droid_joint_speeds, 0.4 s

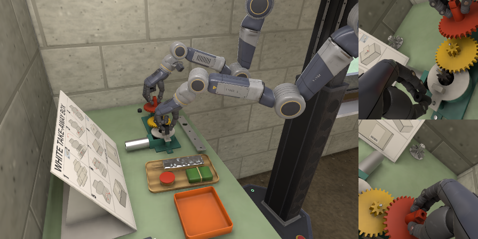R joints 43 12 -25 99 11 -74 -10, 487 -328 126, 0 0 -100, 99 -13 0, 14, tips 15 32 124, 23 60 125, 6 60 125, -10 40 59, -21 41 54. L joints -47 34 17 65 -3 -61 -11, 509 -144 100, 0 0 -100, -75 66 0, 9, tips 15 -34 124, 23 -58 125, 6 -59 125, -10 -40 60, -21 -40 54. Torso joints 689. Base. Camera 820 583 601, -38 -77 -51, -90 44 1

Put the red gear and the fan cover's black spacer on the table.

[0.22, 0.03, -0.04, 0.34, 0.11, -0.37, -0.08, 0.99, 0.001, 0.009, -0.003, 0.000, -0.006, -0.001, 0.000, 0.000, 0.000, 0.000, 0.002, -0.002, -0.001, 0.002, -0.006, -0.02, -0.12, 0.00, 0.45, 0.03, -0.33, -0.01, 1.00, 0.000, 0.000, 0.000, 0.000, 0.000, 0.000, 0.000, 0.000, 0.000, 0.000, -0.002, -0.006, -0.001, -0.003, -0.005, 0.000, 0.000, 0.000, 0.000]
